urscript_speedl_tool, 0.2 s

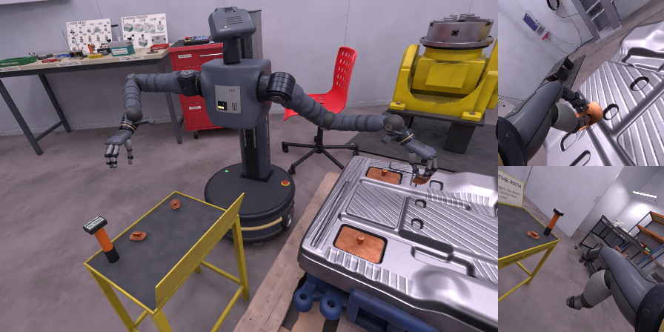R -557 519 891, -8 91 -40, -24 -41 -88, 78, tips 15 0 124, 23 93 126, 6 93 125, -10 40 66, -22 39 60. L 613 610 807, 17 96 -21, -63 27 73, 8, tips 15 -31 125, 24 -53 126, 6 -54 125, -10 -43 56, -22 -41 51. Base. Camera 1174, -4 54 84, 100 8 0

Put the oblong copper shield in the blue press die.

speedl(in_tool([0.000, 0.000, 0.000, 0.00, 0.00, 0.00]), a=5) # right
rq_move(49) # right
set_thumb([0.000, 0.000, 0.000]) # right
set_index([0.000, 0.000, 0.000]) # right
set_middle([0.000, 0.000, 0.000]) # right
set_ring([0.000, 0.000, 0.000]) # right
set_little([0.000, 0.000, 0.000]) # right
speedl(in_tool([-0.233, -0.029, 0.067, -0.16, -0.11, -0.41]), a=5) # left
rq_move(255) # left
set_thumb([0.000, 0.000, 0.000]) # left
set_index([0.000, 0.000, 0.000]) # left
set_middle([0.000, 0.000, 0.000]) # left
set_ring([0.000, 0.000, 0.000]) # left
set_little([0.000, 0.000, 0.000]) # left
set_base([0.000, 0.000, 0.00])
